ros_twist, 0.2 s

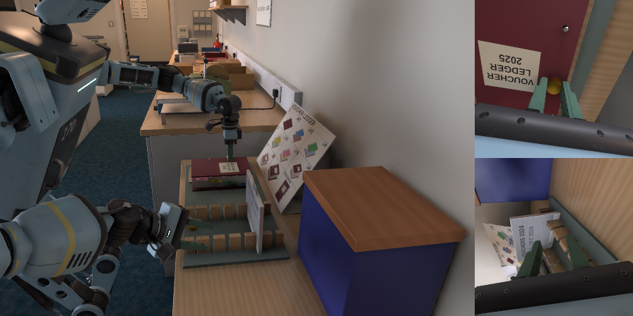R 455 -299 115, 81 32 -49, -36 -38 -85, 40. L 578 245 75, 0 0 -100, 5 100 0, 23. Base. Camera 445 -911 591, 13 90 -41, 99 -14 1

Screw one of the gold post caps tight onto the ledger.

right_twist: {linear: {x: 0.000, y: 0.000, z: 0.000}, angular: {x: 0.00, y: 0.00, z: 0.00}}
right_gripper: {position: 0.040}
left_twist: {linear: {x: 0.001, y: -0.002, z: 0.000}, angular: {x: -0.01, y: 0.01, z: -1.56}}
left_gripper: {position: 0.000}
cmd_vel: {linear: {x: 0.000, y: 0.000}, angular: {z: 0.00}}
